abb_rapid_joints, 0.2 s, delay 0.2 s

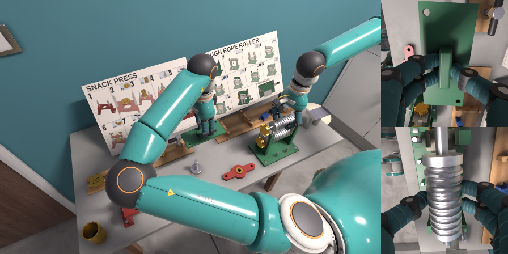R joints 148 57 -98 120 118 -72 85, 388 -47 153, 1 3 -100, 100 0 1, 32, tips 0 -25 144, 12 24 146, -12 24 146. L joints 124 87 -69 114 -67 99 58, 446 250 205, 2 -2 -100, 100 0 2, 8, tips 0 13 145, 12 -12 146, -12 -12 146. Torso joints 371. Base. Camera 54 446 726, 61 -24 -75, -41 -91 -5
T_ROB_R: MoveAbsJ [148.3,57.2,-97.7,119.7,118.3,-72.2,85.4], vmax, fine, tool0;
T_ROB_R: g_MoveTo 31.8;
T_ROB_R: Set_thumb [0.0,-24.6,144.4];
T_ROB_R: Set_index [11.5,24.4,146.0];
T_ROB_R: Set_middle [-11.5,24.3,146.0];
T_ROB_L: MoveAbsJ [123.5,86.6,-69.3,113.8,-67.4,99.2,58.3], vmax, fine, tool0;
T_ROB_L: g_MoveTo 7.7;
T_ROB_L: Set_thumb [0.0,13.2,145.0];
T_ROB_L: Set_index [11.5,-11.7,146.4];
T_ROB_L: Set_middle [-11.5,-11.5,146.4];
Set_torso [371.0];
Set_base [0.0,0.0,0.0];

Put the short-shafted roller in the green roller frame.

T_ROB_R: MoveAbsJ [145.4,56.1,-99.3,121.6,114.0,-69.0,87.7], vmax, fine, tool0;
T_ROB_R: g_MoveTo 17.1;
T_ROB_R: Set_thumb [0.0,6.6,129.7];
T_ROB_R: Set_index [11.5,-0.1,136.5];
T_ROB_R: Set_middle [-11.5,-0.2,136.5];
T_ROB_L: MoveAbsJ [123.6,86.6,-69.2,113.8,-67.3,99.3,58.3], vmax, fine, tool0;
T_ROB_L: g_MoveTo 0.0;
T_ROB_L: Set_thumb [0.0,-10.6,132.2];
T_ROB_L: Set_index [11.5,9.9,135.5];
T_ROB_L: Set_middle [-11.5,10.3,135.5];
Set_base [0.0,0.1,0.0];
